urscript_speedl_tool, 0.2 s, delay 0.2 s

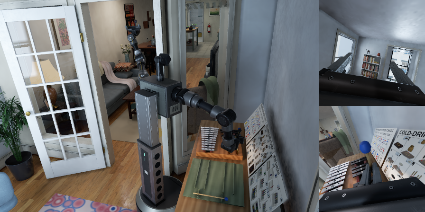R 588 1009 1594, 47 21 85, 87 0 -48, 7. L -265 160 2265, -2 -33 -94, -100 3 1, 110. Base. Camera 1241, -3 40 91, 100 6 0

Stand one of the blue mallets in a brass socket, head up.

speedl(in_tool([-0.025, 0.000, 0.002, 0.00, 0.00, 0.00]), a=5) # right
rq_move(255) # right
speedl(in_tool([0.000, 0.000, 0.000, 0.00, 0.00, 0.00]), a=5) # left
rq_move(0) # left
set_base([0.000, 0.000, 0.00])
